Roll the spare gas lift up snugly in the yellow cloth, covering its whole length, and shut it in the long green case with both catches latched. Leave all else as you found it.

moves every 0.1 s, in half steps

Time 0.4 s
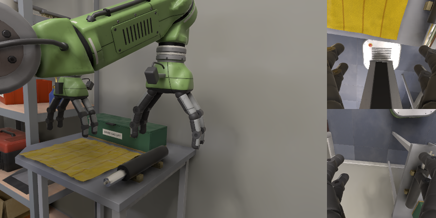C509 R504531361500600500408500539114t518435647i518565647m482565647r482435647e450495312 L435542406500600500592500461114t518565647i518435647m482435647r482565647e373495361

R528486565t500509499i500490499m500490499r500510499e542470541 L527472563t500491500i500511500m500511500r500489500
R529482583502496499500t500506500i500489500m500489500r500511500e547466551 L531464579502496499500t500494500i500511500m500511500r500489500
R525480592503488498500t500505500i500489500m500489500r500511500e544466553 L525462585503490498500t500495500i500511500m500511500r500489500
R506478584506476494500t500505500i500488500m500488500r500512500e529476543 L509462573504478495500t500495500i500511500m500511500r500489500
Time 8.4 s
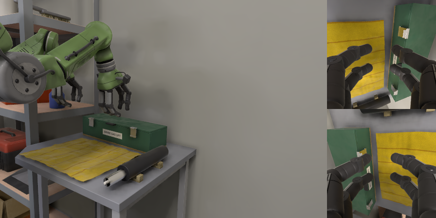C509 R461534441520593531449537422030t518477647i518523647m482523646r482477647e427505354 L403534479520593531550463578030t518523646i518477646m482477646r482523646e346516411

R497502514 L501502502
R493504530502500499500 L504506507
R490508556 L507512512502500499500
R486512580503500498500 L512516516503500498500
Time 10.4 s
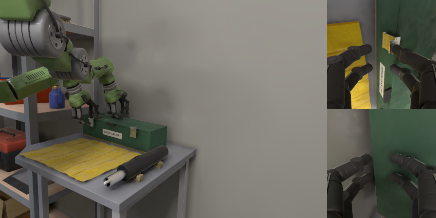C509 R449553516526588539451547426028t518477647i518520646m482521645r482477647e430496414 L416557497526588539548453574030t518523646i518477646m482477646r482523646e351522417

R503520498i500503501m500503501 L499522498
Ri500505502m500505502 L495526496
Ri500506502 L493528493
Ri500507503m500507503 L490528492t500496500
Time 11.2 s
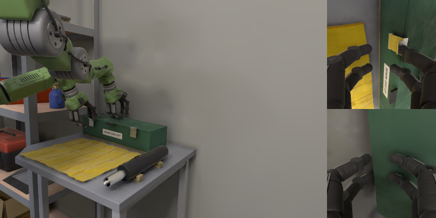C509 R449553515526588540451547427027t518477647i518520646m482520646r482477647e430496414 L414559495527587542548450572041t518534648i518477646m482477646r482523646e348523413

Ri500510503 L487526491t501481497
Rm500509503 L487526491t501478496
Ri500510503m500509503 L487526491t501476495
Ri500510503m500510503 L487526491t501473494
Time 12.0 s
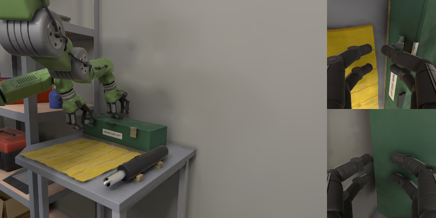C509 R449552516526588540452547426029t518477647i518522646m482522646r482477647e430496414 L411562493526588540548452574015t519508642i518477646m482477646r482523646e346524411

R502520496 L494492490t499515504
R501516494i500512503 L489486483t499511503
R501510494 L489476483t500507501
R501506494m500511502 L493470485t500502500
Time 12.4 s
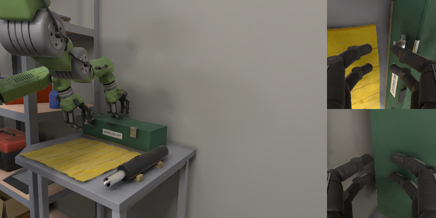C509 R449552516526588540452547426030t518477647i518523647m482523647r482477647e430496414 L409559491526588539548453574030t518523646i518477646m482477646r482523646e345523409

R500506493 L498468489
L500472493
R499508491 L502480496
Rm500508501
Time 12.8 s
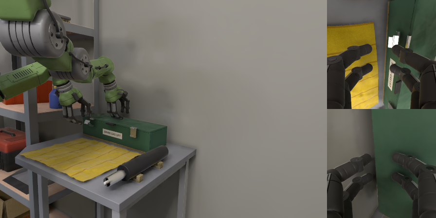C509 R449552516526588540452548427032t518477647i518525648m482525647r482477647e430496414 L409554489526588539548453574030t518523646i518477646m482477646r482523646e345522409

Ri500508501m500507501
Rm500506501
Ri500507501m500505501 L499500498
hold
R500502493i500506501m500504501 L502494499
R499494491 L504482502
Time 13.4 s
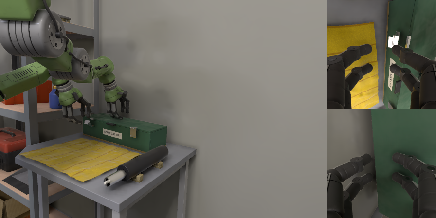C509 R449552516526588540452547426033t518477647i518526647m482526647r482477647e430496414 L409554490526588539548453574030t518523646i518477646m482477646r482523646e345522410

R504478483i500505500m500503500 L513466513
R513460473i500502500m500499500 L529454531
R532462456i500496499m500495499 L547458548
R550480440i500494499m500495499 L566476563
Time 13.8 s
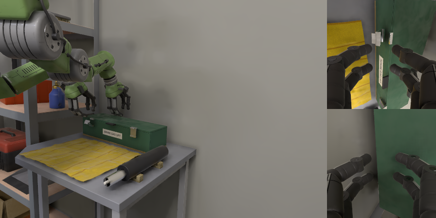C509 R452545511526588540451547426036t518477647i518529648m482527648r482477647e431498409 L415546496526588539548453574030t518523646i518477646m482477646r482523646e352520417

R563498427i500494499m500496499 L578490567
R568502424 L586494561
R561506421 L596496543
R548508415 L609500519
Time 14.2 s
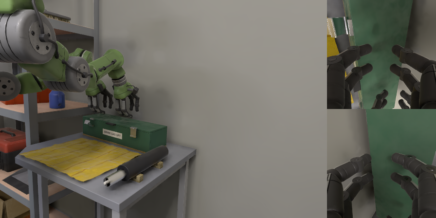C509 R465546496526588540451547426031t518477647i518524647m482523647r482477647e435504396 L432545509525589539549454574030t518523646i518477646m482477646r482523646e366515432

R528512409 L618500496
R504516405 L622500480
R484520408 L612502474
R474522414 L594506476
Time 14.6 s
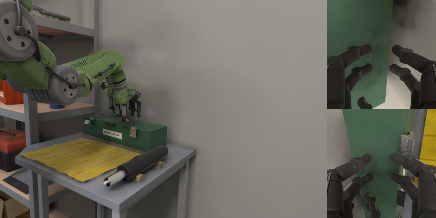C509 R467549477526588540451547426031t518477647i518524647m482523647r482477647e433510379 L457545507525589539549454574030t518523646i518477646m482477646r482523646e381509437

R474522433 L565518483
R478526455 L534534490
R487528475 L511542495
R491528489 L502534499
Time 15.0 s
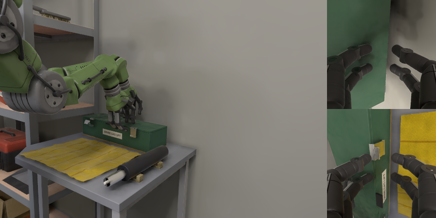C509 R463554467526588539451547426031t518477647i518524647m482523647r482477647e430513368 L466551505525589539548453574030t518523646i518477646m482477646r482523646e387507437

R496524498 L499524498
R497524499 L496518498
R499522498 L496520498
R497524495
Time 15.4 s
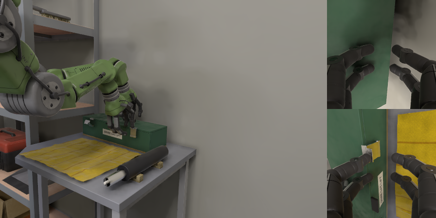C509 R463557467527588540452548427032t518476646i518524647m482523647r482477647e430514367 L466553504526588539548453574026t518523646i518481645m482481645r482523646e387507437

R497528492 Li500495502m500495502
R497528488t500503500 Li500493503m500493503
R498528485t500506500e498500485 Li500492503m500492503
R497528483e499498487 Li500491503m500492503
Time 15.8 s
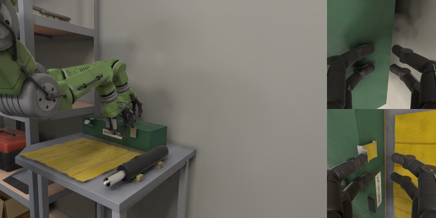C509 R462558465528587541453550427038t518469648i518524647m482523647r482477647e429515365 L466553504526588539548453574027t518523646i518481645m482481645r482523646e387507437

R497528483t500512499e499500491 Li500491503m500491503
R497528483t500515498e499502491 Li500491503m500491503
R497526483t501518497 Li500490503
R498526485t501521496 Li500490503m500490503
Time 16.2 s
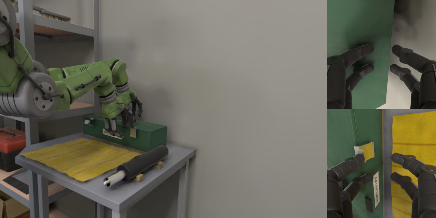C509 R461559464528586542453551427042t518465649i518524647m482523647r482477647e429514363 L466553504526588539548453574028t518523646i518480646m482480646r482523646e387506437

R498526485t501523495 Li500489503m500490503
R497528483t501525494
R498528482t501527493 Li500489503m500489502
R500530486t501522494 Li500488503
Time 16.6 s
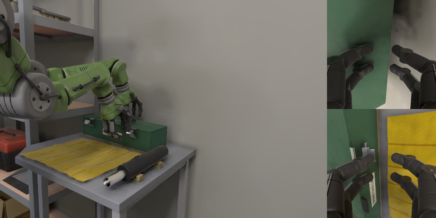C509 R460562461527587540453548426021t519487644i518523647m482523647r482477647e428515361 L466553505527588539548452574028t518523646i518479646m482479646r482523646e387506437

R503504501t500499501
R499500498t500488504 Li500488503m500489503
R496494493t500486504 Lm500489503
R491488486t500488503 L496518498i500488503
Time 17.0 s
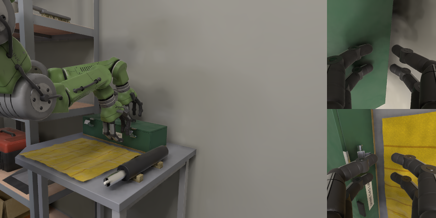C509 R460562460526588539451547426023t519485645i518523647m482523647r482477647e428515361 L466552505526588539548453574029t518523646i518478646m482478646r482523646e387506437

R488480484t500489503 L496512498
R489472486t500494501 L495506496m500489503
R492468491t500499500 L495504496i500488503
R494470494t500502500 Lm500490502
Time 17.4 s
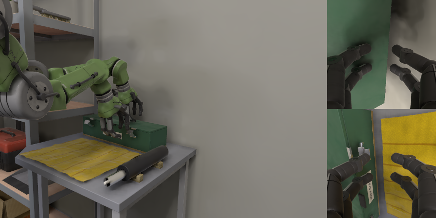C509 R459557457526588539451547426033t519475647i518523647m482523647r482477647e428514358 L467552505526588539548453574032t518523646i518476647m482476648r482523646e387506437

R494476499t500502500 Li500490502
Li500491501m500492501
R497496499 Li500492501m500493501
Li500493501m500494501
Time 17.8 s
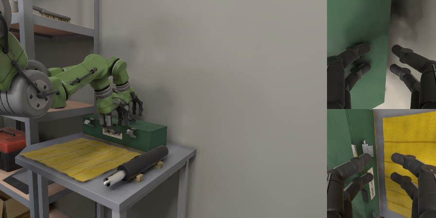C509 R458554457526588539451547426031t519477647i518523647m482523647r482477647e428513358 L467552505526588539548453574033t518523646i518474648m482474648r482523646e387506437

Li500494501m500495500
Lm500496500
Li500495500
R500500500 Li500495501m500497501
Li500495501m500497501
Li500496501m500498501
R498500501
Li500496501m500499501
R497498499t500498500i500502500m500502500r500497500 L495504496t500498500i500501500m500501500r500498500
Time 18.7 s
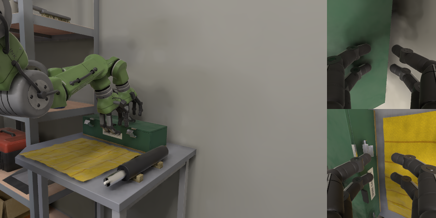C509 R458554458526588539451547426031t519477647i518523647m482523647r482477647e428513359 L466552505526588539548453574032t518523646i518475647m482475647r482523646e387506437

R494492490t500492500i500508500m500508500r500492500 L494492494502500499500i500504499m500504499r500496499
R490484480500498500500t500487500i500513500m500513500r500487500 L487478487503500498500t500491497i500515495m500515495r500486495
R490478469494488499500t500484500i500517500m500517500r500483500 L466466469510500494500t500484494i500526490m500525490r500476490
R494476461489478498500t500485500i500516500m500516500r500484500 L444466448517500489500t500484494i500524490m500524490r500477491
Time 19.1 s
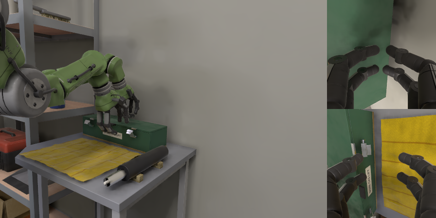C509 R457551453524589538456545423061t519461647i518538647m482538647r482462647e427512356 L462548501529586543547448571000t518510642i518494641m482493641r482506640e383509434

R508484460482466495500 L423482435522500486500t500507503i500490504m500491504r500510505
R521496466478458495500 L415498429524500485500i500483507e390564420
R528504470475452494500e504482514 L411510431522500486500t500510504r500514505e432542453
R529504475475452494500 L420518437522500486500e386542428
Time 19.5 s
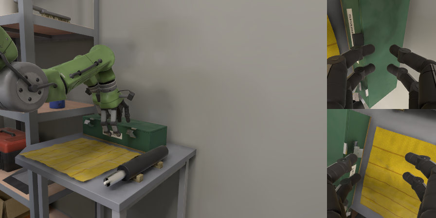C509 R461550446517594531484533407075t519454647i518546647m482545647r482455647e427510355 L446546487536575555541434563023t518520646i518481646m482481646r482519646e362521418

R532504475475452494500r500499500 L444534457522500486500e400526440
R531504474475452494500 L469552477517500489500e429516459
R530504472475452494500 L493552500512500493500e470510483
R530504472476452492500 L507544515508500495500e493506497
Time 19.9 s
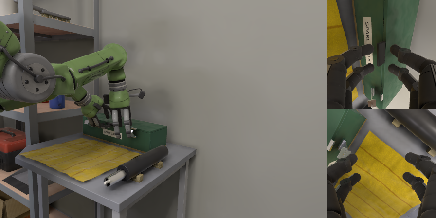C509 R467551440512598519518517403075t519454647i518546647m482545647r482454647e429505359 L441556484542565563536424554025t518521647i518480646m482480646r482520647e347525410

R531504474476452492500 L516524525e514502508
R530504472475452494500 L518504529e523500514
R528504473475452494500 L513486520e520498513
R528504473475452494500 L505474508e511496507
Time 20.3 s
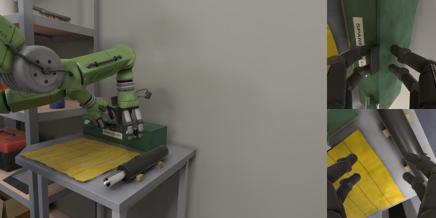C509 R474553435512599505550499414075t519454647i518546647m482545647r482454647e431501363 L444556489542564564536424554025t518521647i518479647m482479647r482520647e351526412

R527504471477452493500 L502458503503500498500
R527504471477452493500e509500514 L503444505505500497500
R527504471477454493500 L505434508507500496500
R524502475478456495500 L509428514507500496500
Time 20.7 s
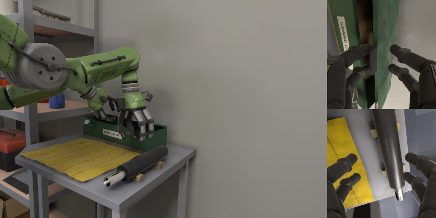C509 R479553429515599495573485433075t519454647i518546647m482545647r482454647e433500365 L445547490543562566534421551026t518521647i518478647m482478647r482520647e352525413

R519500481482466495500 L514428522508500495500i500502500
R512502485488476496500e503504505 L517432527508500495500m500502500
R506500491493486497500e502510503 L520436532507500496500e534484524
L525440539506500494500i500503499e539480528
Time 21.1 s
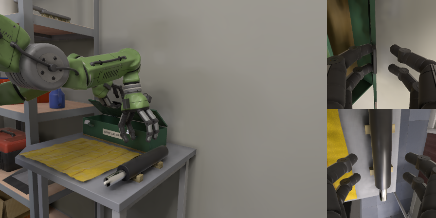C509 R483553426520597489584477451075t519454647i518546647m482545647r482454647e433500366 L449531497545556569531417547026t518521647i518478647m482478647r482520647e358524416

L529444546506500494500m500503499e541480531
L530454547507500496500e542486533
L533460552508500495500e543484534
L534470554508500495500e540482534
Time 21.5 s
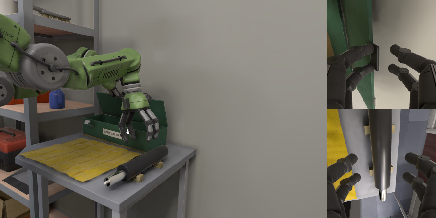C509 R483554426520597489584477451075t519454647i518546647m482545647r482454647e433500366 L456522508547551572528414543025t518521647i518480647m482480647r482520647e366520423

L530478547507500496500i500502499e534484531
L525484539505500497500m500500499e528486525
L519492530505500497500i500499500m500499500e520490520
L514494522e514494515
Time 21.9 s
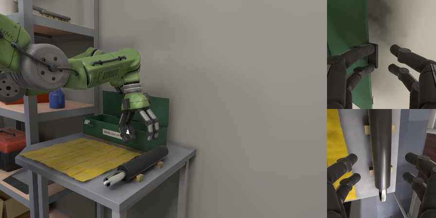C509 R483554426520597489584477450075t519454647i518546647m482545647r482454647e433500366 L462519516548548574526412540024t518521647i518481646m482480646r482520647e372517428

L500496500e502500503
L484496479e488508489
L465494451e467514471
L450494432498500501500t500502500i500497500m500497500r500503500e454518461
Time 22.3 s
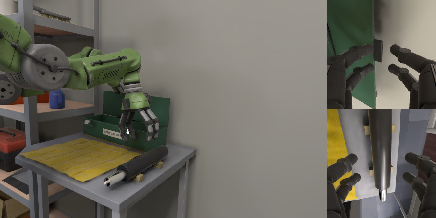C509 R483554426520597489584477450075t519454647i518546647m482545647r482454647e433500366 L459519512548547573526412540025t518521647i518480646m482480646r482520647e370518426

R496498498500500500500 L433500420490498506500
L421512420481498512500t500502500
L411524424471498518500
R500500500 L404534431465498522500
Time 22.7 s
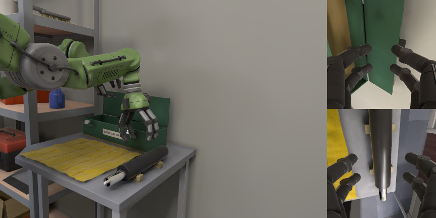C509 R483554426519597489584477450075t519454647i518546647m482545647r482454647e433500366 L441522494543562566534422552030t518523647i518477646m482477646r482523647e359521417

L402538432461498525500
L401540430459498526500
L401540430459498526500
L401540430459498526500
